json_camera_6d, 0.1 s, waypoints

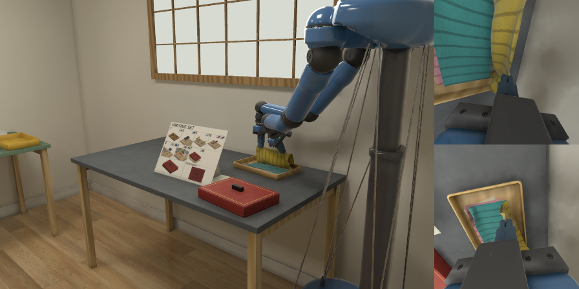R 256 6 2143, 2 97 25, 73 -18 66, 2. L 360 35 2025, 42 70 57, 59 -69 41, 2. Base. Camera 654, -2 -97 -25
{"right": {"position": [0.256, 0.006, 2.143], "rotation": [-0.680, -0.169, 0.713, 0.733, -0.178, 0.657], "gripper": 0.002}, "left": {"position": [0.360, 0.035, 2.025], "rotation": [-0.684, -0.166, 0.710, 0.594, -0.692, 0.411], "gripper": 0.002}, "base": [0.000, 0.000, 0.000]}

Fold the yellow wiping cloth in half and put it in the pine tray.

{"right": {"position": [0.239, 0.026, 2.134], "rotation": [-0.682, -0.172, 0.711, 0.731, -0.177, 0.658], "gripper": 0.000}, "left": {"position": [0.345, 0.055, 2.016], "rotation": [-0.684, -0.169, 0.709, 0.600, -0.682, 0.417], "gripper": 0.001}, "base": [0.000, 0.000, -0.001]}
